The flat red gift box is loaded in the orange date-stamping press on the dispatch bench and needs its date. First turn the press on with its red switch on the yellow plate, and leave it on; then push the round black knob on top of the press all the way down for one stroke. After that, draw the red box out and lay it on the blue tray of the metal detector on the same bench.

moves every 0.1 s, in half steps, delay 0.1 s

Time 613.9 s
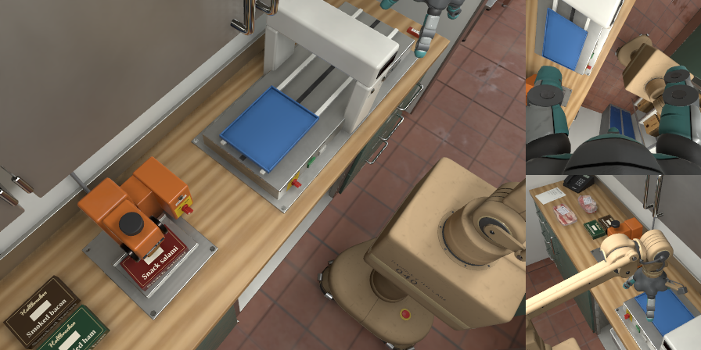C563 R584637411500600500577500437133t500420620i570540620m430540620e649613331

hold
R489510493504492499500t500504500i497498500m503498500
R471526482508478498500t500507500i494496500m506496500
R459538471511466496500t500510500i492495500m508495500
R454540468513464496500t500510499i491495499m509495499
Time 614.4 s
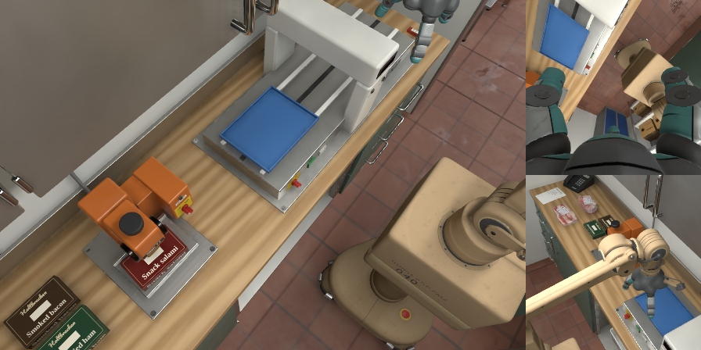C563 R579641408501600505585502448126t500427620i563537620m437537620e651613329

R457540470515464495500t500511499i491495499m509495499
R457540470513464496500t500511499i491495499m509495499
R455542470513464496500t500511500i491495500m509495500
R455542470514464498500t500511500i490494500m510494500
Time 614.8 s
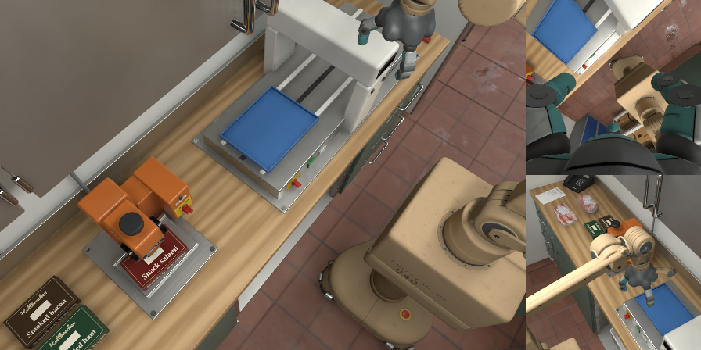C563 R569651401502599517597502475098t500442619i552530620m448530620e654613328

R455542470514464498500t500511500i490494500m510494500
R457542470514464498500t500512500i490494500m510494500
R455542470514464498500t500512500i490494500m510494500
R454542468514466498500t500512500i490494500m510494500
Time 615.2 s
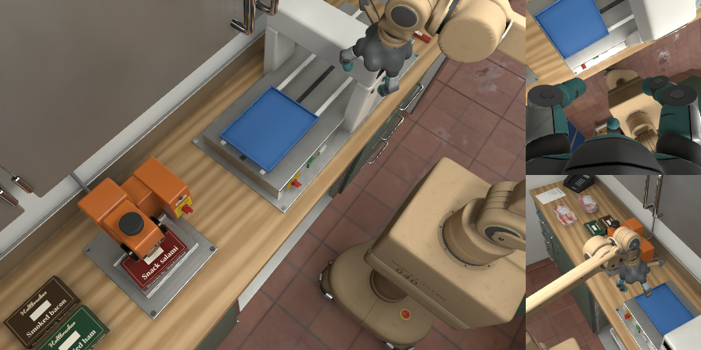C563 R560659395499597526600502498075t500454619i542524620m458524620e656613327

R454542468513466496500t500512500i490494500m510494500
R454544468516464497500t500511500i489494500m511494500
R452544469516464497500t500511500i489494500m511494500
R454544468516466497500t500505500i490495500m509495500
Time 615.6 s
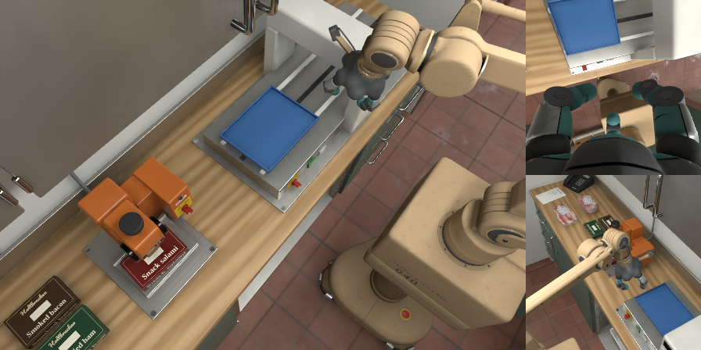C563 R550669388493593537597497525045t500469620i529517620m471517620e655613329

R452544469516466497500t500505500i495497500m505497500
R452546467516466497500t500501500i498499499m502499499
R452546467516466497500t500506498i494497497m506496497
R452546467516466497500t500501500i498499500m502499500
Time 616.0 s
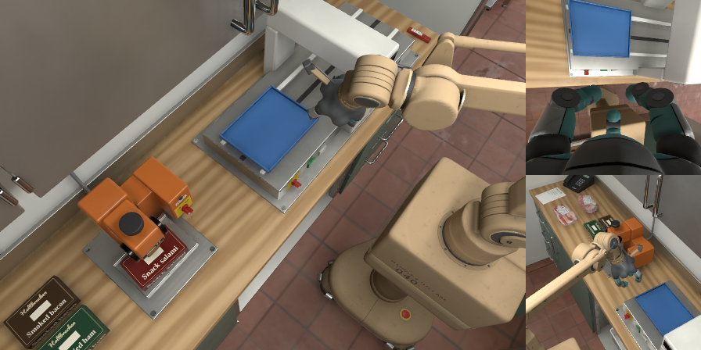C563 R541678382486589544589491545037t500472619i525514619m475515619e652613331

R450546468516466497500t500503499i496498498m504498498
R449548466518466497500t500505497i493496496m507496496
R449548466518466498500t500499501i501501501m499500501
R449548464518466498500
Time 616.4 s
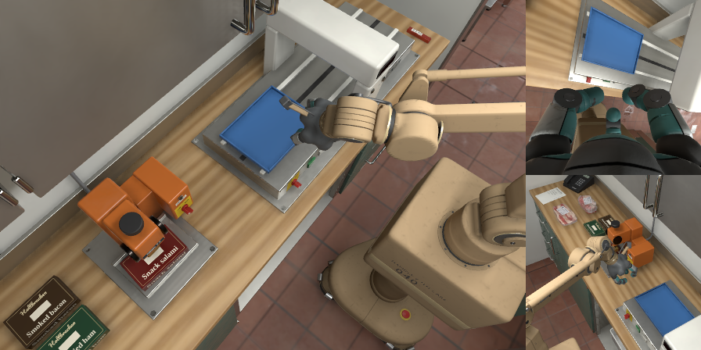C563 R530687375477583551576482563027t500476618i520512617m480512617e645613332

R449548464520466496500
R447550464520468496500
R445552465520468498500
R446552462520468498500
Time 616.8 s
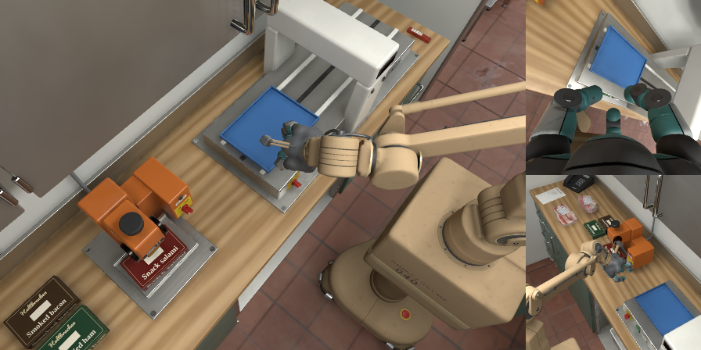C563 R519698368466576556559470575035t500472620i524514620m476514620e635614332

R446552462522468497500
R444552463522468495500
R444552463522470495500
R444554461524470497500
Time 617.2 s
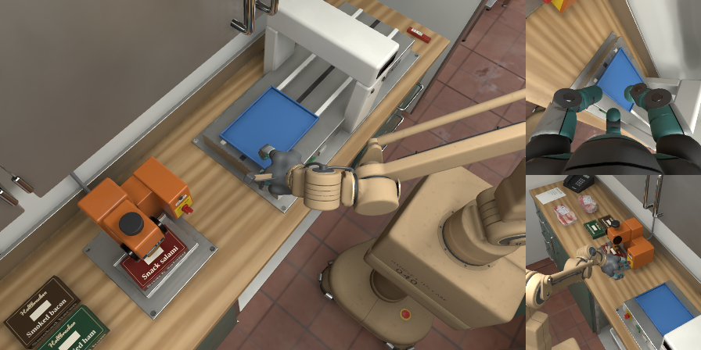C563 R508709360455567559540456580035t500472620i524514620m476514620e621617331

R443556459524470497500
R441556460524472497500
R441556460524472497500
R441556460526472496500
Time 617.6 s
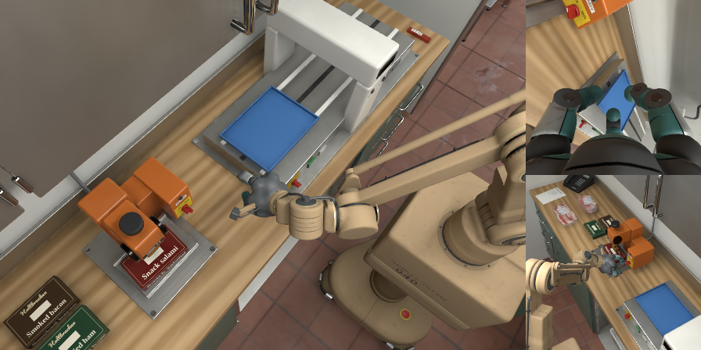C563 R494722351443556560520439577035t500472620i524514620m476514620e604624327

R441556460526472496500
R439556460528474495500
R439558460529474497500
R438562463529476497500
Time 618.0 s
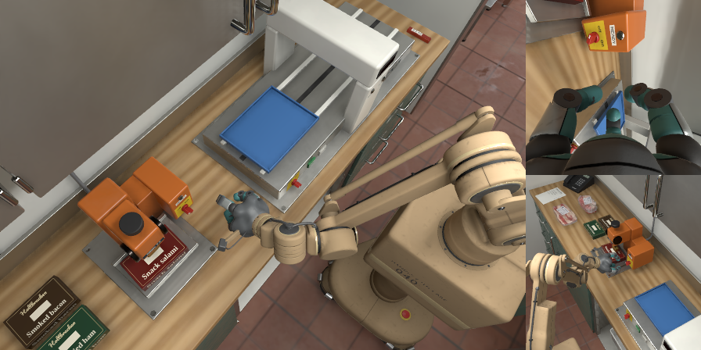C563 R483732343435547559507426566035t500472620i524514620m476514620e588636322

R438568471530478495500
R438574484532480494500
R446572500530484495500
R457566516526488496500
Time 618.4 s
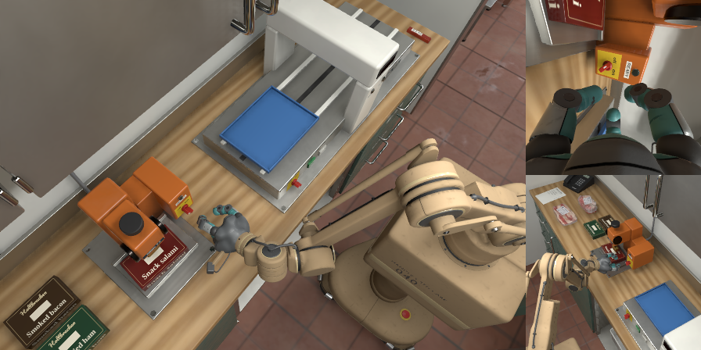C563 R470749340427535559495412546035t500472620i524514620m476514620e574653319

R471550520520492498500
R484530516512496498500
R494514506506498498500
R499504503
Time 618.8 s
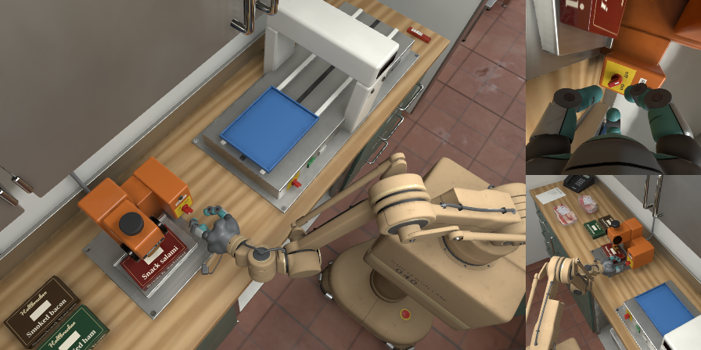C563 R466755342426531560493408539035t500472620i524514620m476514620e568662320

hold
hold
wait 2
R484502516
R469504529
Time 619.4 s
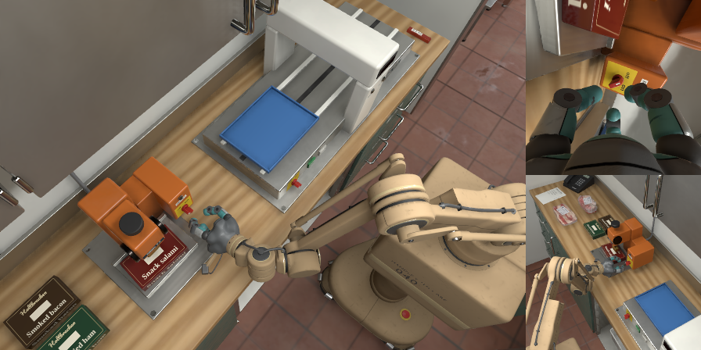C563 R466755343426531559493408539035t500472620i524514620m476514620e568663320

R463508535500502500500
R467510527
R475510520
R482508516
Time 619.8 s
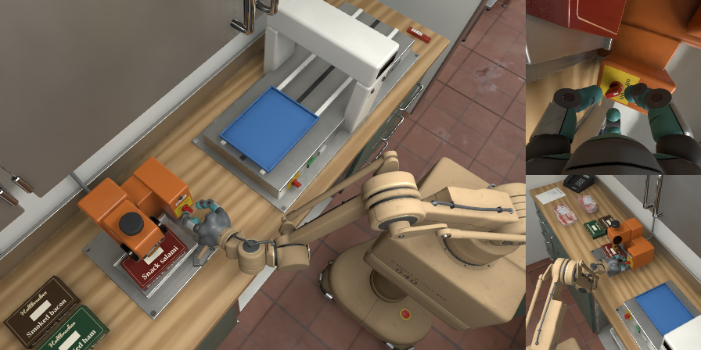C563 R459757349426531560493408539035t500472620i524514620m476514620e565667324

R490502509
hold
hold
R502500499
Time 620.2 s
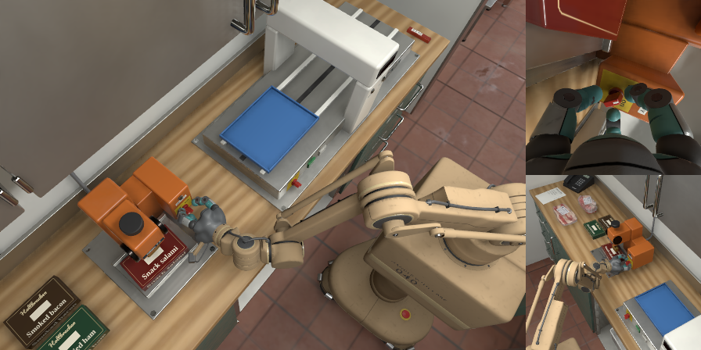C563 R457757351426531560493408539035t500472620i524514620m476514620e565668324

Rt500502500i498499500m502499500
Rt500506500i495497500m505497500
hold
Rt500506500i495497500m505497500
Rt500506500i494496503m506496503
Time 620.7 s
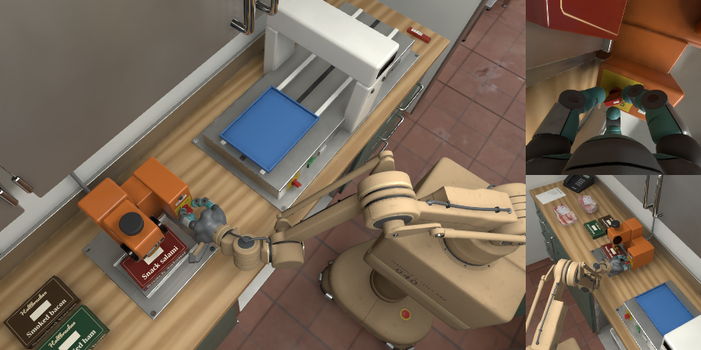C563 R457757351426531560493408539025t500478620i520512620m480511620e565668324

Rt500506499i494496502m506496502
Rt500506499i495497500m507496499
Rt500501499i498499497
Rm505497497
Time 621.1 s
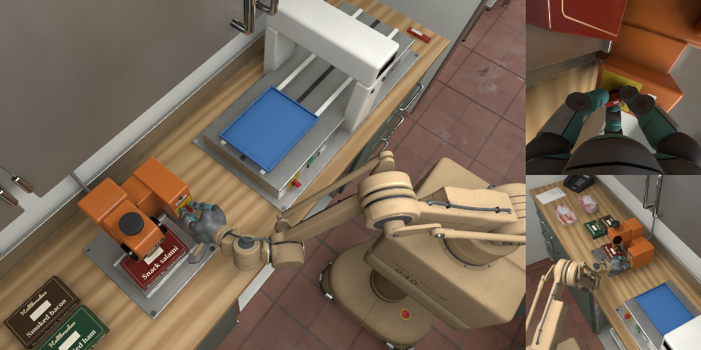C563 R457757350426531560493408539016t500481620i519511623m487507622e565668324

Rt500503499i496498498m499501501
Rt500509495i486492493m507496496
Rt500514491i479488487m514492490
R501500502499500503500t500515489i478487483m518490486
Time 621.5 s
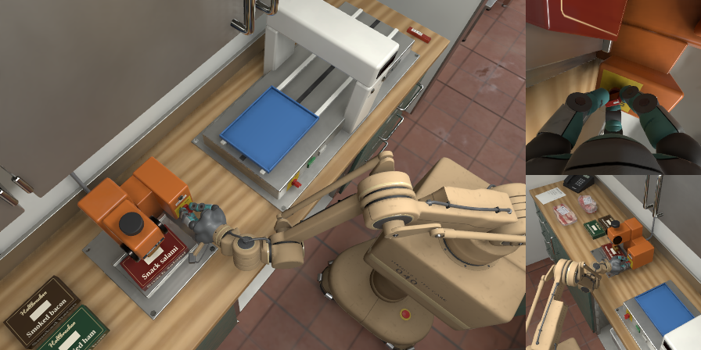C563 R457757350426531560493408539013t500483620i517510623m488507621e565668324

R501500502488502510500t500516489i477486481m519489484
R503500501476504518500t500517488i475485479m521488482
R503500503469506522500i476486479
R503500503467506523500
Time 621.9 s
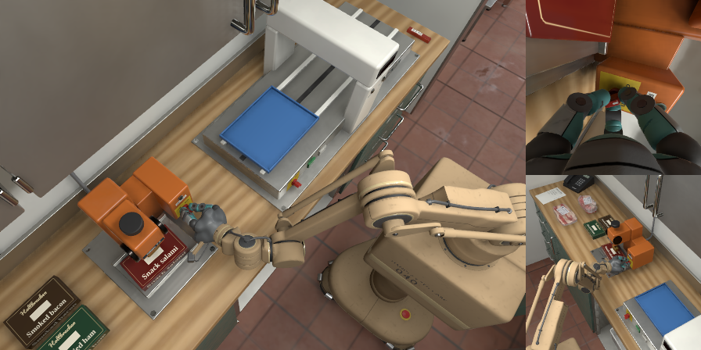C563 R457757350424530558504414551011t500484619i516509623m488507621e565668325

R503500503467506521500i476486479m521488481
R503500503465506522500
R503500503465506522500
R503502503465506522500
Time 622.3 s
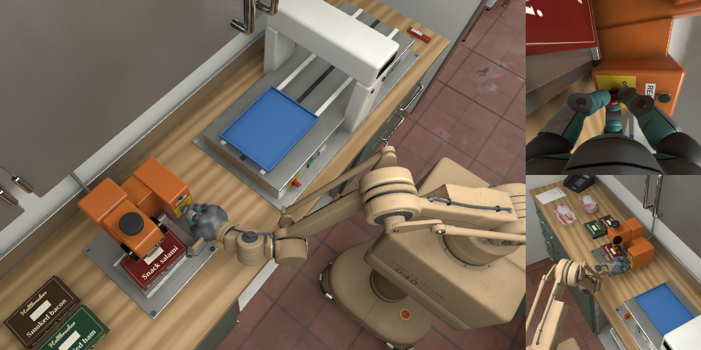C563 R457757350421531553519430569011t500484619i516509622m489507621e565667326

R503502501467506521500
R503502501464506520500
R503502501464506520500
R503502501464506520500
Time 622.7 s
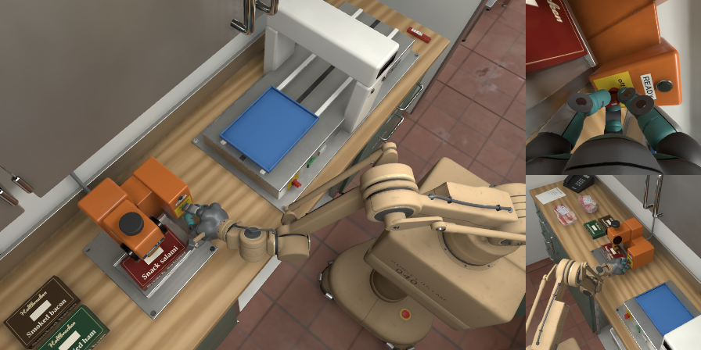C563 R457757351418531549532455583010t500484619i515509622m488507621e566666328

R503502501464506518500
R503502501464506518500
R503502501464506518500
R503504501463506516500i478487481m521487481
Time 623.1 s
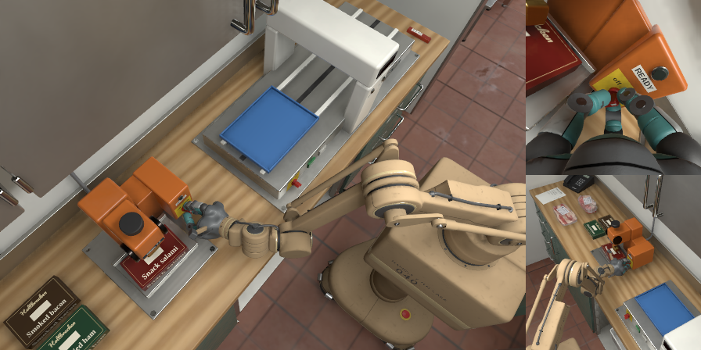C563 R457757351416531545540477589010t500484619i515509622m489507621e566665329

R501504502463506516500
R500504500463506516500
R500504500463506516500
R500502500462506514500
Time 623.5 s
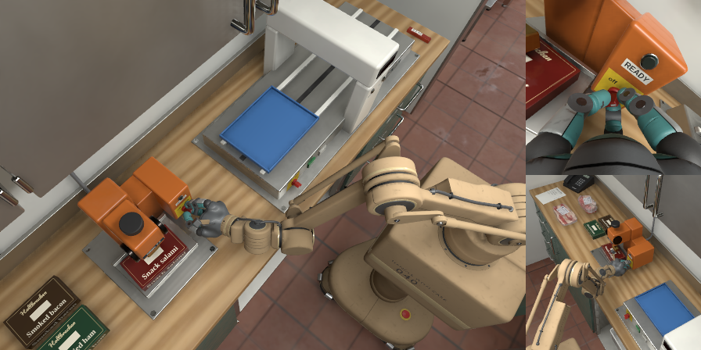C563 R457757351414531541545505589010t500485619i514508622m489507621e566665330

R500502500461506515500
R500504500461506515500
R499504498462504514500
R499502498464504511500i480488482m521487480
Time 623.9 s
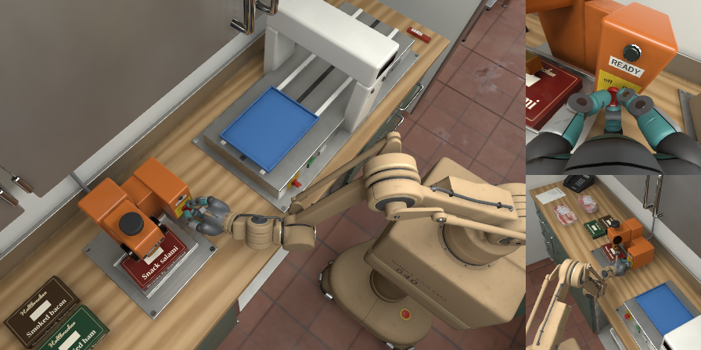C563 R458757352412532537546533582009t500485619i514508621m488507621e566664332

R499502496475502508500i480488482m522486480
hold
R499504496i481489483m522486480
Rm522486479
Rt500511492i485491488m517489486
Rt500504497i495497496m506496496
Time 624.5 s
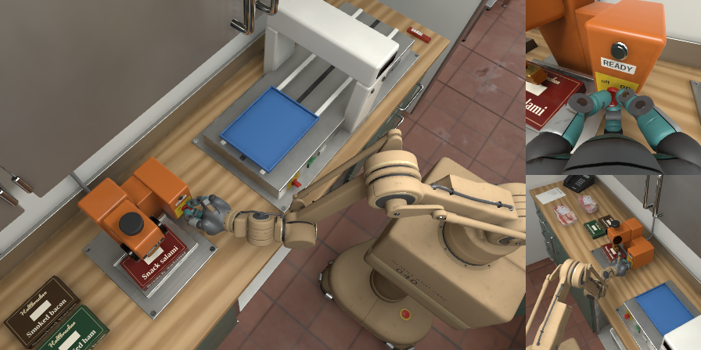C563 R458757352412532535546542578009t500486618i513508621m487507622e567664333

R500502494t500499500i500500499m499500500
R502502493i502501498m499500499
R510498491t500499500i503502499m498501497
R531490484i501501498
R549476476501498497500t500497499i502501497m495503498
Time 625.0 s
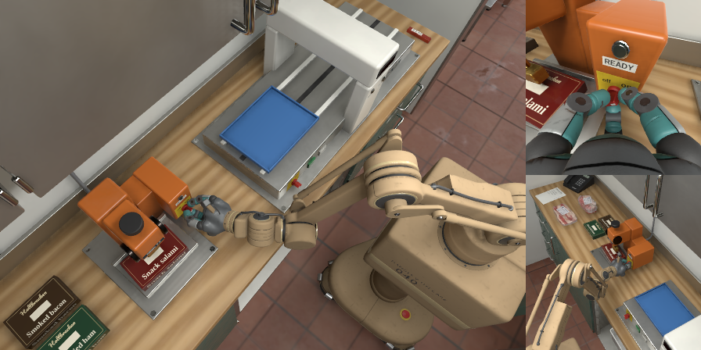C563 R460756350412532534546543578014t500484619i516510620m486508620e567662332

R546456467510492491500t500494500i503502498m495503498
R529442459519486486500i503502500m495503500
R511434457524482482500t500496501
R503434457523480480500m498501501
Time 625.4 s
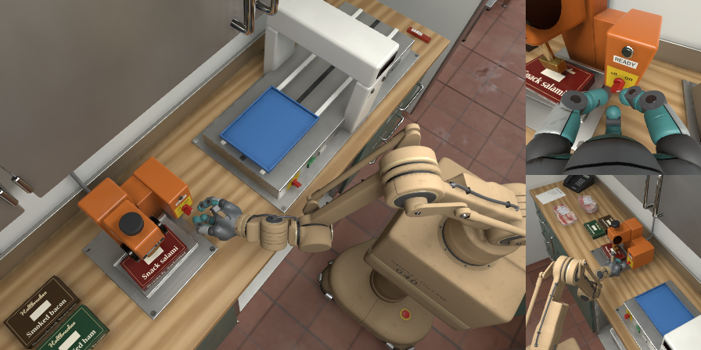C563 R467748343412536531543533584022t500479619i519511618m481511618e575650329

R499434458525480480500t500498501i501501501
R498434461525480480500
R496434459526480481500
R496434461526480481500
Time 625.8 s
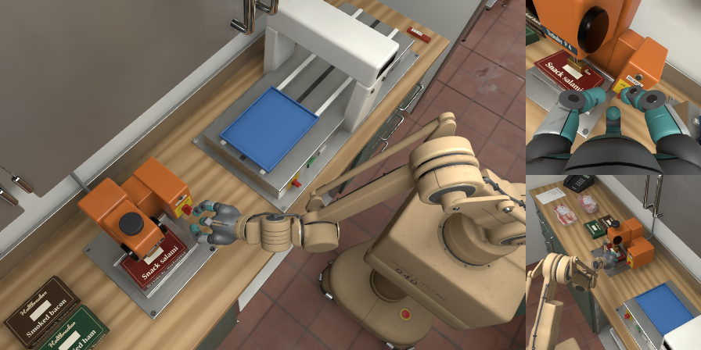C563 R467734335414544526534511594025t500477620i520511619m480511619e585638326

R493434464525480480500
R487432466523480480500
R476430472521478481500
R466428477521476481500
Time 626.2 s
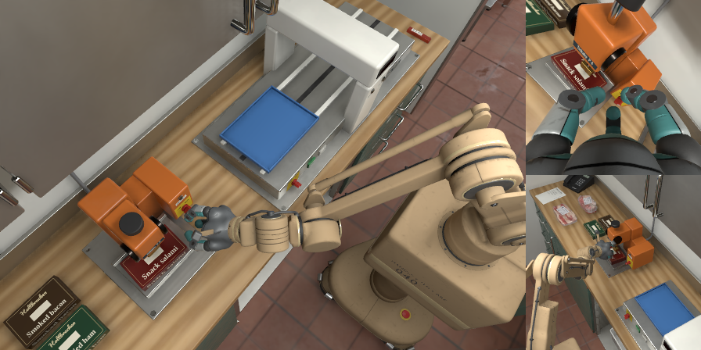C563 R465720327417552522520490597025t500476620i520511619m480511619e593631325

R455426485521476479500
R446422490519476479500
R439420494519474479500
R434422496517474480500
